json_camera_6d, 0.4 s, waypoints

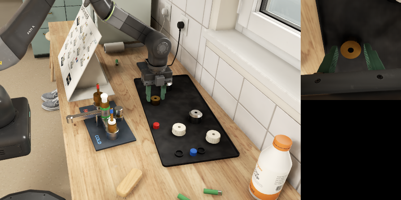R 21 -12 1149, -4 83 56, 95 -14 27, 48. Base. Camera 670, 4 -83 -56
{"arm": {"position": [0.021, -0.012, 1.149], "rotation": [-0.297, -0.544, 0.785, 0.954, -0.139, 0.265], "gripper": 0.048}, "base": [0.000, 0.000, 0.000]}

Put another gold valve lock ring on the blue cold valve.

{"arm": {"position": [0.020, -0.003, 1.156], "rotation": [-0.297, -0.544, 0.785, 0.954, -0.140, 0.265], "gripper": 0.008}, "base": [0.000, 0.000, 0.000]}
